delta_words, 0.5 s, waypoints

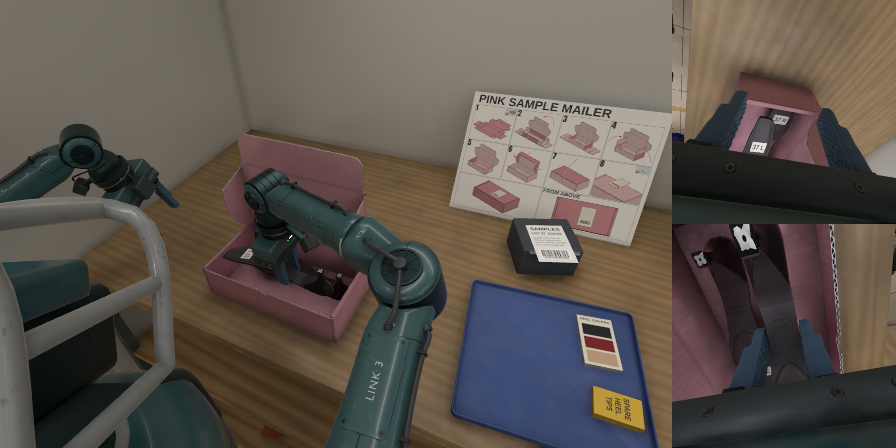R -133 594 564, 3 100 5, -46 6 -88, 30. L -391 510 653, 30 93 19, 25 -27 93, 70. Base. Camera 695, -4 64 76, 100 6 0

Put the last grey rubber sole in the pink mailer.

R left 1 down 75 near 1 tipnear 6 tipleft 3 close 9 L right 0 B500500500
